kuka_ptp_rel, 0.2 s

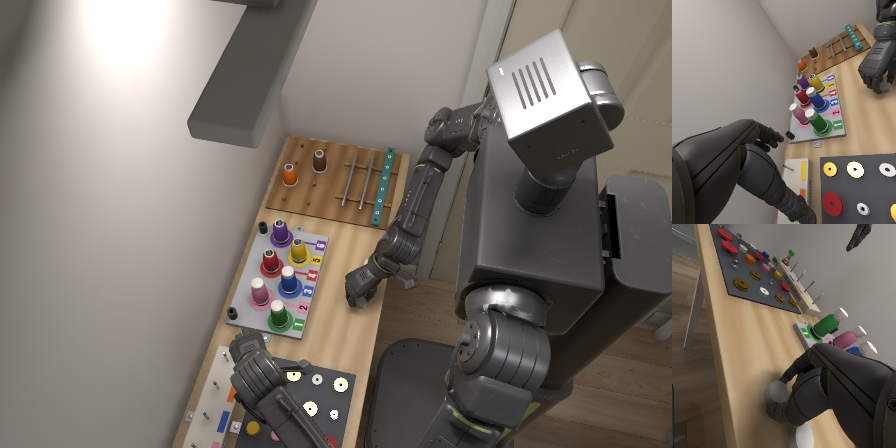R joints 21 43 -84 115 -6 -51 57, 297 -62 14, 0 0 -100, 80 60 0, 14, tips 12 20 105, 13 56 106, 6 36 62, -9 34 55, -18 33 50. L joints 18 47 -26 115 63 -69 -19, 452 188 196, 0 0 -100, -57 82 0, 81, tips 13 10 103, 18 -89 104, 3 -89 105, -11 -90 102, -24 -88 86. Torso joints 819. Base. Camera 236 504 1201, 12 -54 -83, -98 -21 0

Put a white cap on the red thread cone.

R: GRIP(0.0)
R: SET_thumb({thumb_x 1.1, thumb_y 4.3, thumb_z -1.3})
R: SET_index({index_x 0.7, index_y -5.2, index_z -2.1})
R: SET_middle({middle_x 0.0, middle_y 0.0, middle_z -1.0})
R: SET_ring({ring_x 0.0, ring_y 0.0, ring_z -1.0})
